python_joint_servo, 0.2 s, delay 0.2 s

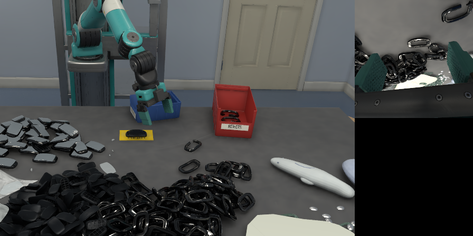R joints -22 47 78 -14 37 -7, 771 178 154, 18 29 -94, -65 75 10, 94. Torso joints 617. Camera 1950 74 784, -87 13 -47, 11 99 6
arm.servo_j([-0.382, 0.823, 1.363, -0.253, 0.651, -0.128])
arm.gripper.move(0.094)
torso.move(0.617)

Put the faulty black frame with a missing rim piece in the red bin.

arm.servo_j([-0.560, 0.956, 1.198, 0.115, 0.675, -0.823])
